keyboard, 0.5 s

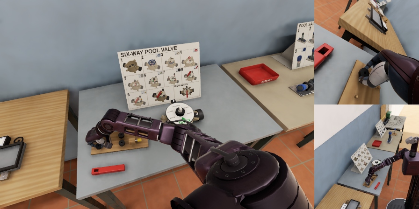R -256 617 309, 0 100 0, -100 0 1, 11, tips 13 23 104, 12 55 105, 5 37 56, -8 34 51, -18 33 46. Base. Camera 1461, 0 75 67, 100 0 0

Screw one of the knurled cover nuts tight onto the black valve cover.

> d48 r45 w13 q4 x11 middle 0 1 -3 ring 0 0 -1 little 0 1 -1
